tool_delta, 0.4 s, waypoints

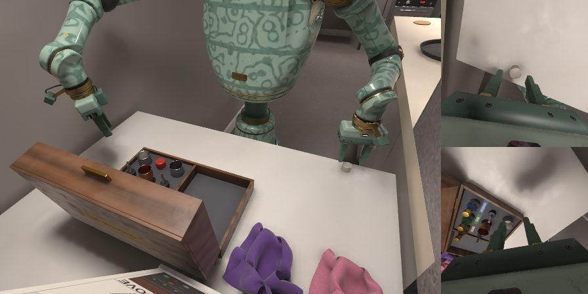R -358 416 603, 16 99 6, -38 0 92, 37. L 372 533 559, -1 100 0, -98 -1 21, 48. Base. Camera 584, -3 64 77, 100 5 0

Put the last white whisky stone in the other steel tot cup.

R500500500 L500500531500500499500 B500500500
